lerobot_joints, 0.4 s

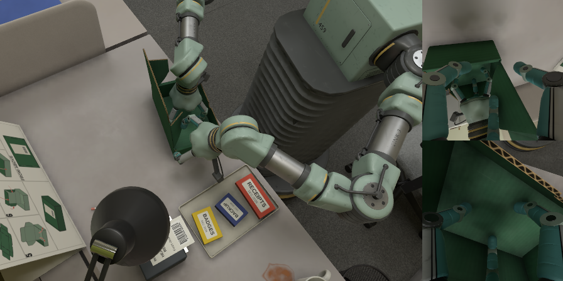R joints 81 13 -91 81 -130 102 128, 530 -21 767, 0 1 -100, 4 100 1, 75, tips 0 -46 146, 40 23 147, -39 22 147. L joints 83 41 -81 96 -111 76 60, 576 122 874, 23 -46 -86, 88 47 -1, 77, tips 0 46 146, 40 -23 147, -41 -21 147. Torso joints 263. Base. Camera 762 448 1660, -28 -36 -89, -91 39 13
{"right_j1.pos": 80.8, "right_j2.pos": 13.2, "right_j3.pos": -91.0, "right_j4.pos": 80.8, "right_j5.pos": -130.0, "right_j6.pos": 102.2, "right_j7.pos": 128.5, "right_grip.pos": 53, "right_thumb_x.pos": 0.0, "right_thumb_y.pos": -45.7, "right_thumb_z.pos": 146.5, "right_index_x.pos": 40.4, "right_index_y.pos": 22.8, "right_index_z.pos": 146.6, "right_middle_x.pos": -39.3, "right_middle_y.pos": 22.3, "right_middle_z.pos": 146.7, "left_j1.pos": 83.0, "left_j2.pos": 41.3, "left_j3.pos": -81.2, "left_j4.pos": 95.6, "left_j5.pos": -110.8, "left_j6.pos": 75.7, "left_j7.pos": 59.6, "left_grip.pos": 54, "left_thumb_x.pos": 0.0, "left_thumb_y.pos": 46.1, "left_thumb_z.pos": 146.5, "left_index_x.pos": 39.9, "left_index_y.pos": -23.3, "left_index_z.pos": 147.1, "left_middle_x.pos": -41.5, "left_middle_y.pos": -21.4, "left_middle_z.pos": 146.6, "t1.pos": 263.2, "forward.pos": 0.0, "left.pos": 0.0, "turn_left.pos": 0.0}

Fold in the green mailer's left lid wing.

{"right_j1.pos": 80.1, "right_j2.pos": 12.8, "right_j3.pos": -91.6, "right_j4.pos": 80.0, "right_j5.pos": -130.6, "right_j6.pos": 101.7, "right_j7.pos": 128.4, "right_grip.pos": 56, "right_thumb_x.pos": 0.0, "right_thumb_y.pos": -46.4, "right_thumb_z.pos": 146.9, "right_index_x.pos": 36.4, "right_index_y.pos": 26.8, "right_index_z.pos": 147.6, "right_middle_x.pos": -44.3, "right_middle_y.pos": 29.3, "right_middle_z.pos": 147.7, "left_j1.pos": 86.7, "left_j2.pos": 40.1, "left_j3.pos": -84.2, "left_j4.pos": 84.2, "left_j5.pos": -101.5, "left_j6.pos": 88.2, "left_j7.pos": 45.6, "left_grip.pos": 57, "left_thumb_x.pos": 0.0, "left_thumb_y.pos": 50.1, "left_thumb_z.pos": 146.5, "left_index_x.pos": 42.8, "left_index_y.pos": -25.3, "left_index_z.pos": 146.1, "left_middle_x.pos": -43.3, "left_middle_y.pos": -23.9, "left_middle_z.pos": 146.6, "t1.pos": 262.6, "forward.pos": 0.0, "left.pos": 0.0, "turn_left.pos": 0.0}
